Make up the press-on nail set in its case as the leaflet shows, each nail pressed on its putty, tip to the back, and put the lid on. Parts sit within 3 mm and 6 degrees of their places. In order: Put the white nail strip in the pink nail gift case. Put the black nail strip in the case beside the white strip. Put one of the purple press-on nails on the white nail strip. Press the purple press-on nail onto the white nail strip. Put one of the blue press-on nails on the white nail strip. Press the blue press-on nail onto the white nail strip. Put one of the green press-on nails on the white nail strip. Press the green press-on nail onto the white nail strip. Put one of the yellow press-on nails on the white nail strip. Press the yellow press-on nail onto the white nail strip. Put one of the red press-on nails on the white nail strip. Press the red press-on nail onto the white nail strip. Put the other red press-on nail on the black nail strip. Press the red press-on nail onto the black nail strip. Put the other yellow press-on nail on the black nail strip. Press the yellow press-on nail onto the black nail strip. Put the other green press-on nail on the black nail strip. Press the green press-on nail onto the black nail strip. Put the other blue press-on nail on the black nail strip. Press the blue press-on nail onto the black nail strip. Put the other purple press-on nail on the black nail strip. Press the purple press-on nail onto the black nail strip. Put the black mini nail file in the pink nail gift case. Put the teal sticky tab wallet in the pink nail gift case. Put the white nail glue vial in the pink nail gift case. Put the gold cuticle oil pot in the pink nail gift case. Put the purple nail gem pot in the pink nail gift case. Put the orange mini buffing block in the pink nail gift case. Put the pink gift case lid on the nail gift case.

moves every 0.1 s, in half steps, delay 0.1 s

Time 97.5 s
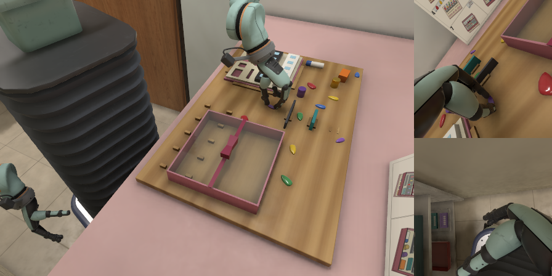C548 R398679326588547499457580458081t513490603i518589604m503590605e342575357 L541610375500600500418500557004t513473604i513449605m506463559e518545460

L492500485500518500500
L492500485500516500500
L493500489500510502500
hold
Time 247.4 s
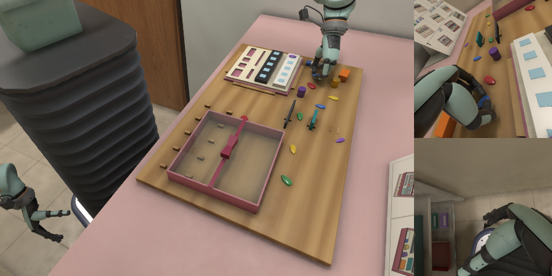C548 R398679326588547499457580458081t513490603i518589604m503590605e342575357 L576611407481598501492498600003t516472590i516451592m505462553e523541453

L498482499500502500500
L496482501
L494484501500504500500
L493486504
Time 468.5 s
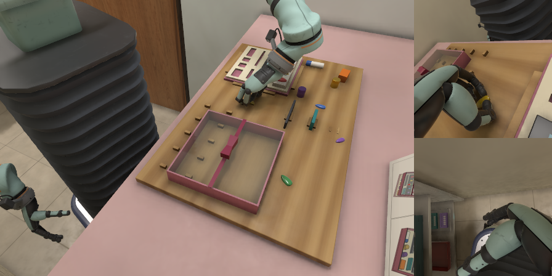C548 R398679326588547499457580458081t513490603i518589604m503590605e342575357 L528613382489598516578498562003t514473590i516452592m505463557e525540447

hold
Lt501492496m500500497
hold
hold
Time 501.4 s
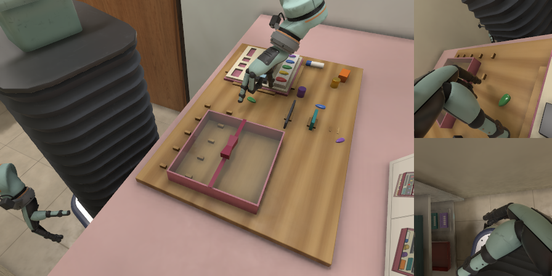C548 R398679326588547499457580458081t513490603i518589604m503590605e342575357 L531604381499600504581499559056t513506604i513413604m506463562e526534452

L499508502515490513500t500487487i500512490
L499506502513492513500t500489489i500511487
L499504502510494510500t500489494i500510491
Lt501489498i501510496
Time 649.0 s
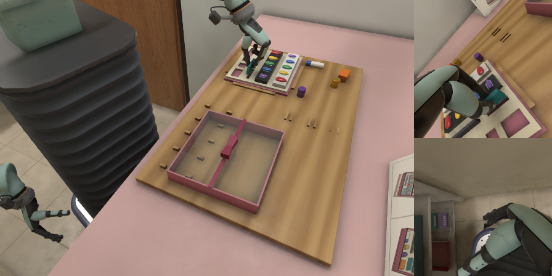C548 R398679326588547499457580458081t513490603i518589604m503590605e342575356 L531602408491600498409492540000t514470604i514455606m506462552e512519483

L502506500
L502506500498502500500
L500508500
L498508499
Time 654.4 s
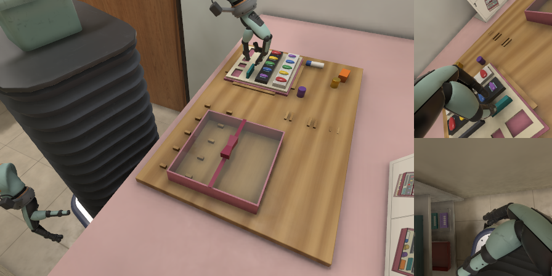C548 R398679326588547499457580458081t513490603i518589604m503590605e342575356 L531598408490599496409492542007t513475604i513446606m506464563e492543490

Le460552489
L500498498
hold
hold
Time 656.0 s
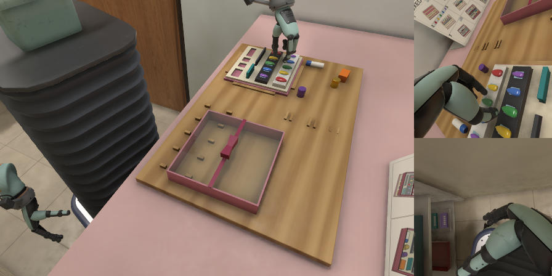C548 R398679326588547499457580458081t513490603i518589604m503590605e342575356 L554598415495600502457496590016t513481604i513441605m506464563e504529488

L541498509499540496500
L546498512499544496500
L555498514499552496500
L561498515499556496500
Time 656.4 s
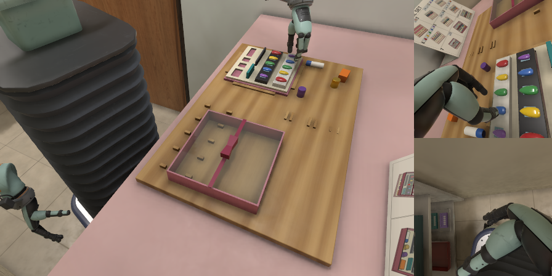C548 R398679326588547499457580458081t513490603i518589604m503590605e342575356 L565598418498600502490498599016t513481604i513441605m506464563e509536480

L558500513500556498500
L554500512500552498500
L543500509499542496500
L532500507500530498500
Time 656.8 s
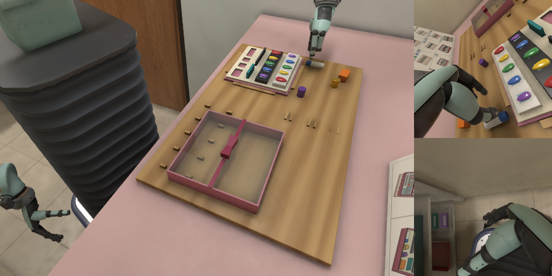C548 R398679326588547499457580458081t513490603i518589604m503590605e342575356 L576599420499600500524500597016t513481604i513441605m506464563e519539463

L520504506501520498500
L509506504501512498500
L503504503
hold
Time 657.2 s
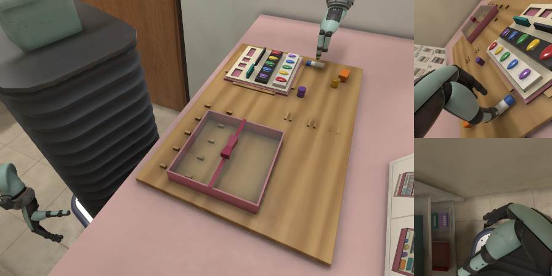C548 R398679326588547499457580458081t513490603i518589604m503590605e342575356 L580601421500600499537501593016t513481604i513441605m506464563e523539454

hold
L498496499502500500500
L498498499
L498506499
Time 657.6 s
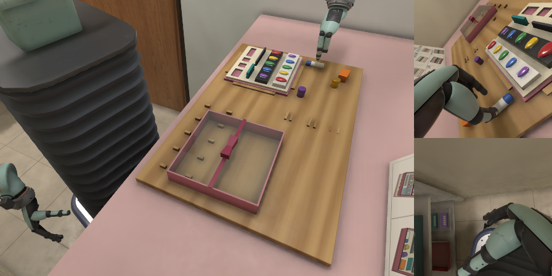C548 R398679326588547499457580458081t513490603i518589604m503590605e342575356 L580601421500600500537500593016t513481604i513441605m506464563e523539454

L496514501
L496518501502500501500
L498518500
L498516499
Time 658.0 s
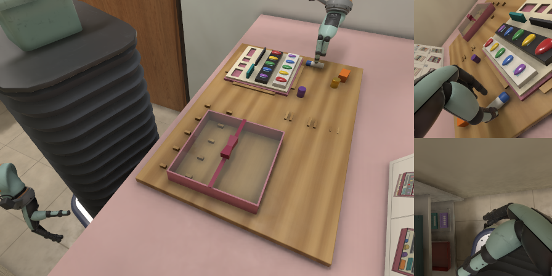C548 R398679326588547499457580458081t513490603i518589604m503590605e342575356 L580605421499600501537500593016t513481604i513441605m506464563e524540451

L498512499
L498506500
L498504500
hold
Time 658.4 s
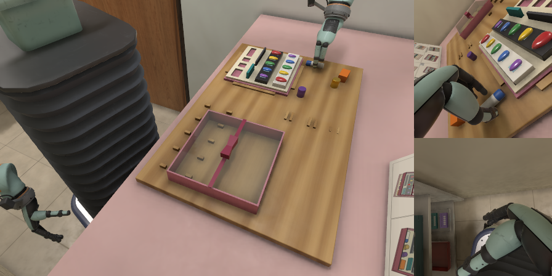C548 R398679326588547499457580458081t513490603i518589604m503590605e342575356 L580608422499600501537500593016t513481604i513441605m506464563e524541449

hold
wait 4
L498494499
hold
hold
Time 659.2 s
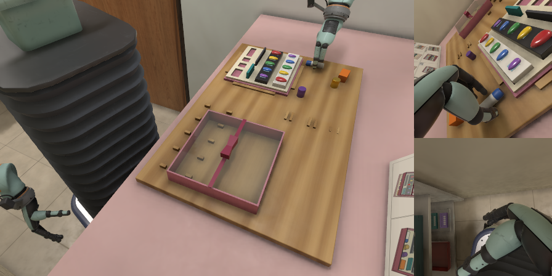C548 R398679326588547499457580458081t513490603i518589604m503590605e342575356 L580608422500600501537499593016t513481604i513441605m506464563e524541449

hold
Lt500495500i500505500
hold
Li500505500
Lt500496500i500506500
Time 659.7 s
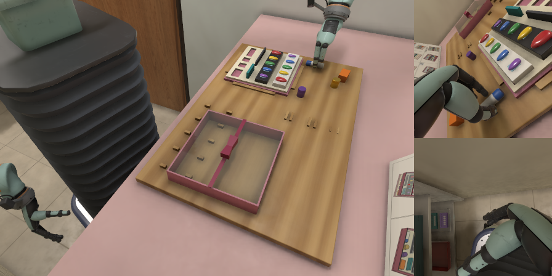C548 R398679326588547499457580458081t513490603i518589604m503590605e342575356 L580608422500600501537499593009t513476604i513445605m506464563e524541449

Li500505500
Lt500497500i501506500
Lt500497500i501506500
Lt500500501i500502499
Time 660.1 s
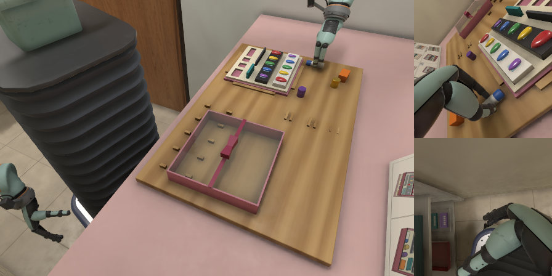C548 R398679326588547499457580458081t513490603i518589604m503590605e342575356 L580608421500600501537499593004t513474605i513451606m506464563e524541449

Lt500497499i500505498m500500499
Lt501493498i501507497m500500497
Li501506498
Lt501492498i501507498m500500497
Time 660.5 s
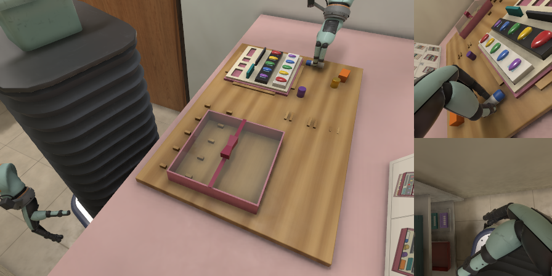C548 R398679326588547499457580458081t513490603i518589604m503590605e342575356 L580608422500600501537499593003t513473604i513452605m506463560e524541449

Lm500500497
hold
Lm500500497
hold
hold
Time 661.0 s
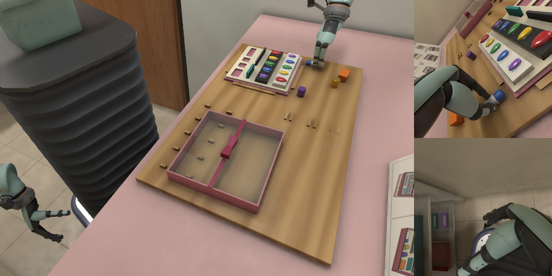C548 R398679326588547499457580458081t513490603i518589604m503590605e342575356 L580608422500600501537499593003t513473604i513452605m506463556e524541449

L498494500
L498490500
L498484499
L498480499
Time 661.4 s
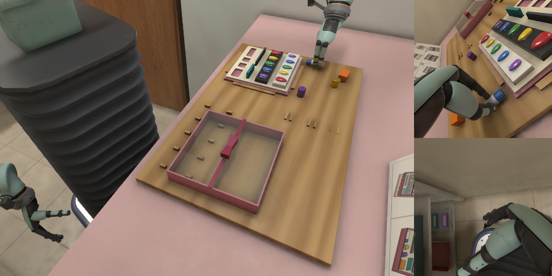C548 R398679326588547499457580458081t513490603i518589604m503590605e342575356 L580607421500600501537499593003t513473604i513452605m506463556e523541450

L498476500
L498472500
L498474499
L498478499
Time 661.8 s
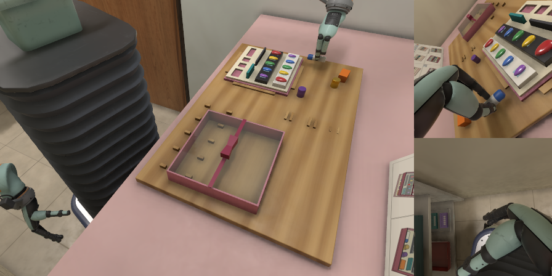C548 R398679326588547499457580458081t513490603i518589604m503590605e342575356 L580602422500600501537499593003t513473604i513452605m506463556e523539454

L498486499
hold
hold
L494484501500496500500
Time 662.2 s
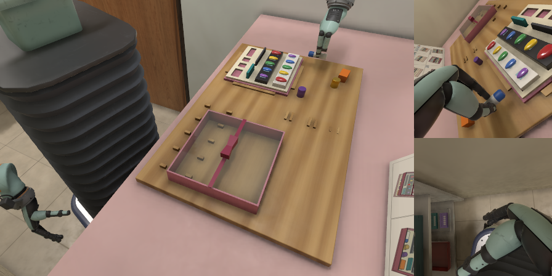C548 R398679326588547499457580458081t513490603i518589604m503590605e342575356 L580601422500600501537499593003t513473604i513452605m506463556e523539455

L489472505500488500500
L476474510500478500500
L464482512498468500500
L456490514498462500500
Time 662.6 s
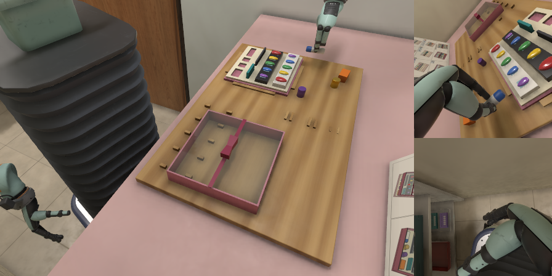C548 R398679326588547499457580458081t513490603i518589604m503590605e342575356 L575597423500600501522499598003t513473604i513452605m506463556e517538468

L455494517499458502500
L455496517499458502500
L454498515498458500500
L454498515498458500500
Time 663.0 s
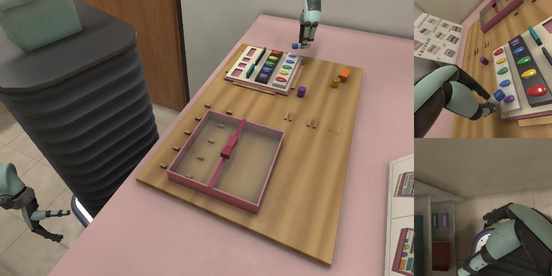C548 R398679326588547499457580458081t513490603i518589604m503590605e342575356 L566596427499600501490499600003t513473604i513452605m506463556e506534484

L455498517499458502500
L455498517499456502500e463452545
L456498514498458500500
L458498514498460500500
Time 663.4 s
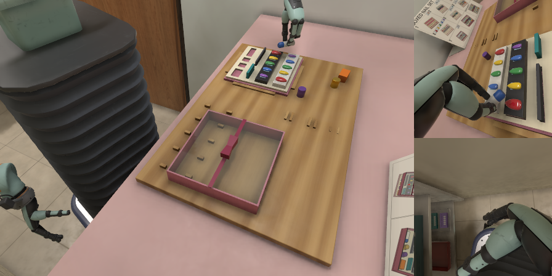C548 R398679326588547499457580458081t513490603i518589604m503590605e342575356 L555596431498600499455500589003t513473604i513452605m506463556e497523495

L460498513498462500500
L465498510498468500500
L467498508499472502500
L467498508500472502500
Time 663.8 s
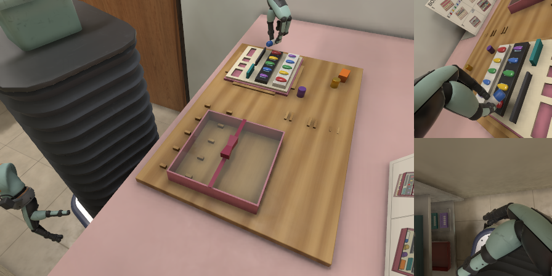C548 R398679326588547499457580458081t513490603i518589604m503590605e342575356 L547596434498600498435500576003t513473604i513452605m506463556e494514499

L467498510500468502500
L462498513500464500500
L458500516500460500500
L462506513500462500500
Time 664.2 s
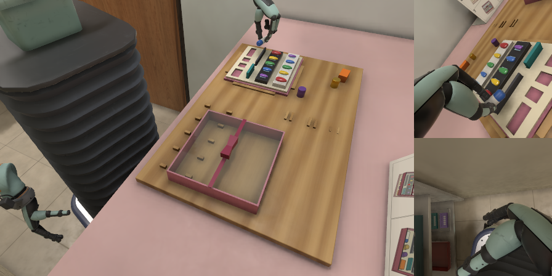C548 R398679326588547499457580458081t513490603i518589604m503590605e342575356 L540597437498600497419500558003t513473604i513452605m506463556e479525504

L467514510500466500500
L479522505500478500500
L490526500500490500500
L498516499
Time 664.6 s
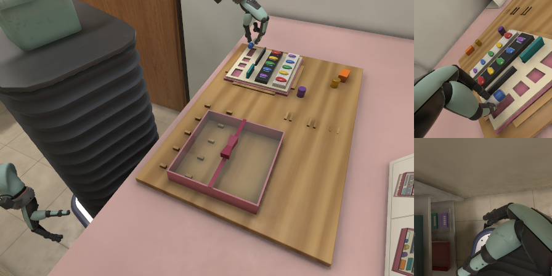C548 R398679326588547499457580458081t513490603i518589604m503590605e342575356 L535601439499600496410501543003t513473604i513452605m506463556e468536503

L500504498
hold
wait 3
L501498498
L503498497
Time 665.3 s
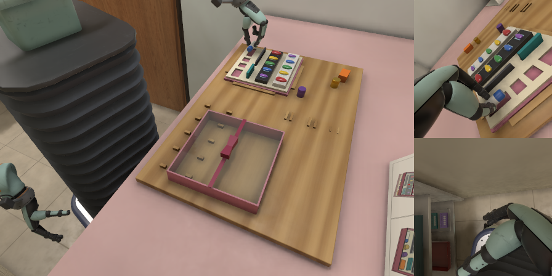C548 R398679326588547499457580458081t513490603i518589604m503590605e342575356 L535602439499600496410500543003t513473604i513452605m506463556e468536503

hold
Li501505499m500500499
L500498498
hold
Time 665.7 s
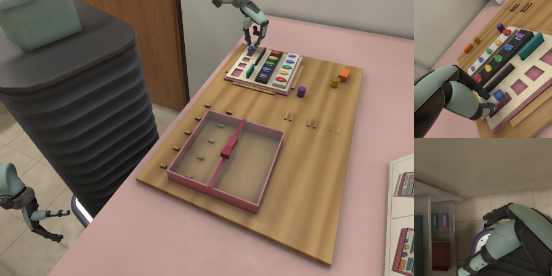C548 R398679326588547499457580458081t513490603i518589604m503590605e342575356 L535602438499600496410500543003t513473604i513452606m506463556e469536503

L500500498t501492498i501508498
L500504498
L499508496502500500500t500495499i501507498
L499508496t500496499i501506498m500499499
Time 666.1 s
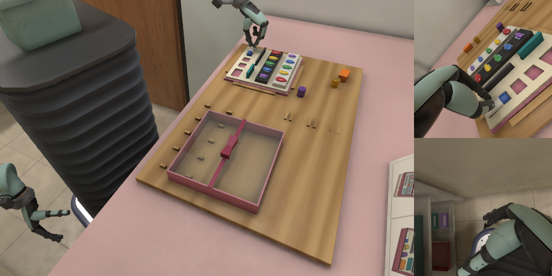C548 R398679326588547499457580458081t513490603i518589604m503590605e342575356 L535603439499600496410500543000t514467603i514457605m506463555e468537503

L499508496t499501501i500501500m499500507
L501504498t499499501i500500501
Lt499500501
L500498498t500499499i500502499m500500502
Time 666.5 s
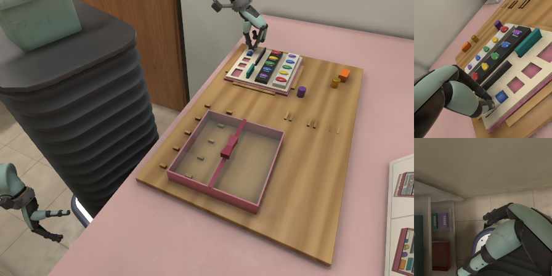C548 R398679326588547499457580458081t513490603i518589604m503590605e342575356 L535605438499600497410500543000t513468604i514457605m505464561e468538502

Lt500496498i501506497m500500498
Lt500493498i501508497
Lt500492498i501508497m500500497
Lt500493498i501506498m500500497
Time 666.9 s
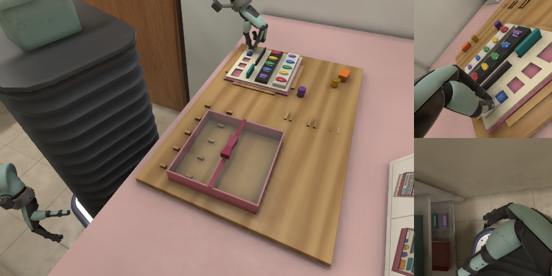C548 R398679326588547499457580458081t513490603i518589604m503590605e342575356 L535605438499600497410500543000t513467604i514459605m505463560e468538502

hold
L502496500m500500497
L502494500
L502492500i501507497
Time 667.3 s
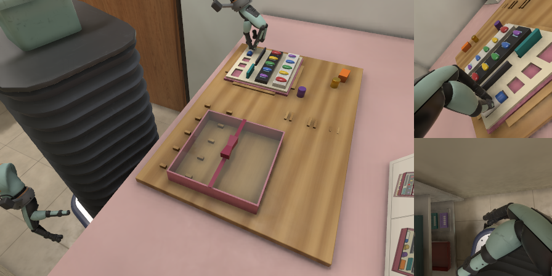C548 R398679326588547499457580458081t513490603i518589604m503590605e342575356 L535605438499600497410500543000t513467604i514458605m505463556e468538502

L501492498t501493498i501508497m500499498
L501494498
Lm500499498
L500496498
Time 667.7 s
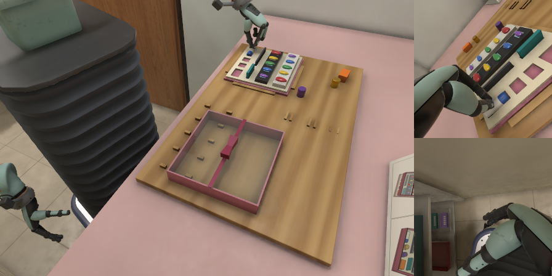C548 R398679326588547499457580458081t513490603i518589604m503590605e342575356 L536604438499600497410500543000t513467604i514459605m505462554e469537503

hold
hold
L499500496t501497499i501503499
L499502496499500502500m500501501
L500504498m500501502
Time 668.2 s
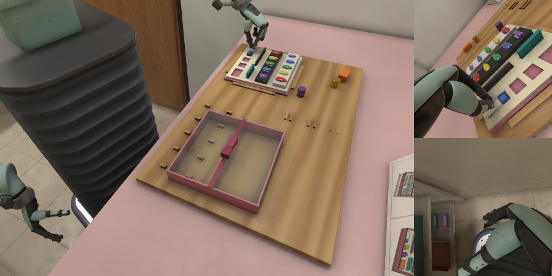C548 R398679326588547499457580458081t513490603i518589604m503590605e342575356 L535604438498600496410500543000t513467604i515458605m505462554e469538502

L500506498t500497499i500503499m500501503
L500508498
L500498498t501495498i501505498
Lt501494498i501506498
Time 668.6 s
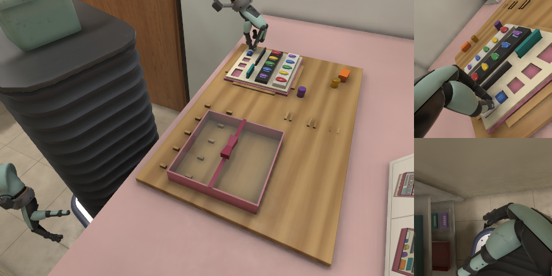C548 R397679326588547499457580458081t513490603i518589604m503590605e342575356 L535605438498600496410500543000t513467604i515458605m505463556e469538502

Lt501493498i501507497m500500499
Lt501492498i501508497m500499498
Lt501494499i501506498
Lt501494498
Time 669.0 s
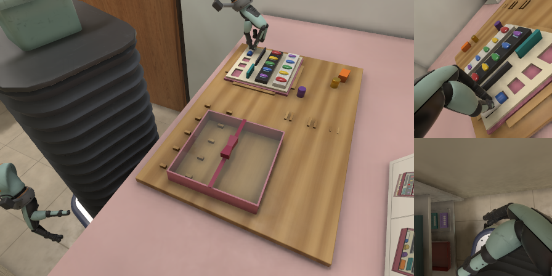C548 R398679326588547499457580458081t513490603i518589604m503590605e342575356 L535605438498600496410500543000t513467604i514459605m505462555e469538502

hold
L500496500t501492497i501508497
L500494500t501491497
L502492500502498500500m500500499
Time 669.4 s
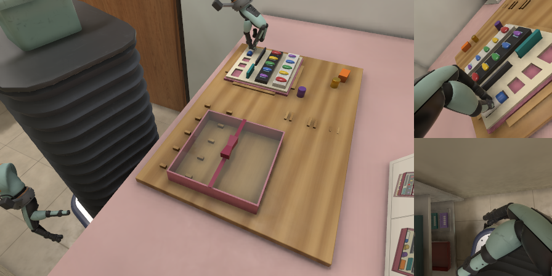C548 R398679326588547499457580458081t513490603i518589604m503590605e342575356 L535604438498600496410500543000t512467604i514459605m505462555e469537503

L501492498
L500494498m500500499
hold
Lm500500499
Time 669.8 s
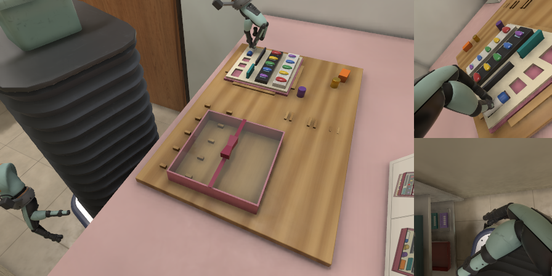C548 R398679326588547499457580458081t513490603i518589604m503590605e342575356 L535604438498600497409500542000t512467604i514459605m505462553e469537503

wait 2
L501498496500502498500t501493498i501506498
L501500496t501496499i501503499m500500501
L499504496i501502499m500501502
L500508498m500501503
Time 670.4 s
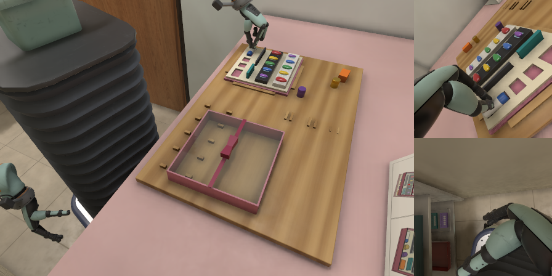C548 R398679326588547499457580458081t513490603i518589604m503590605e342575356 L535605438499600496410500543000t512468604i515459605m505463554e469538502

L501510498m500500503
L500498498t501492497i501506497
hold
Lt501492498i500503499
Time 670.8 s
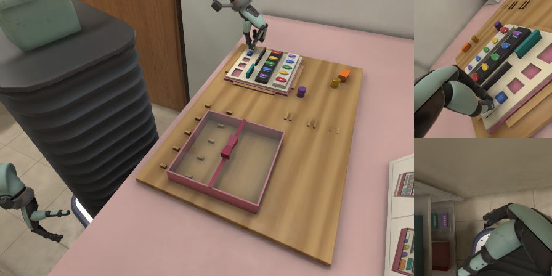C548 R398679326588547499457580458081t513490603i518589604m503590605e342575356 L535605438499600497410500543000t512468604i516461604m505463557e469538502

L502498500t502491498i500504499
Lt502490498m500500499
Lt501492498
Lt501492498
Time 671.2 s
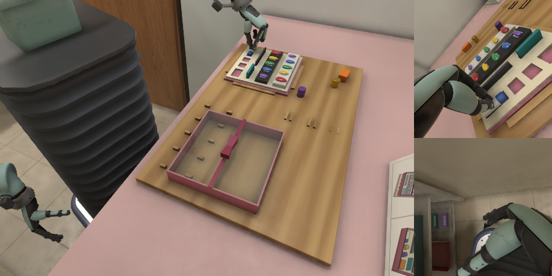C548 R398679326588547499457580458081t513490603i518589604m503590605e342575356 L535605438499600497410500543000t512466605i515459605m505463556e469538502

L502498500t502491497i501508497m500500499
L502494500m500500498
Lt501492497
L500492498
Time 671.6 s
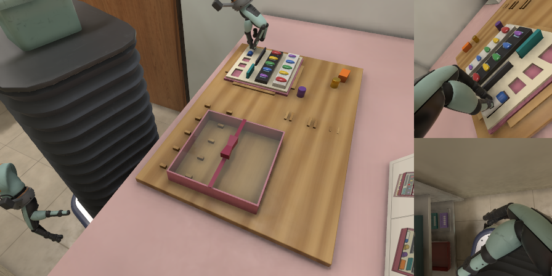C548 R398679326588547499457580458081t513490603i518589604m503590605e342575356 L535604438499600497410500543000t512466604i515459605m505463554e469538502

hold
L500496498
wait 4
Lt501496499i500503499m500500501
Li500502499m500500502
Lm500500503
Lt501496498
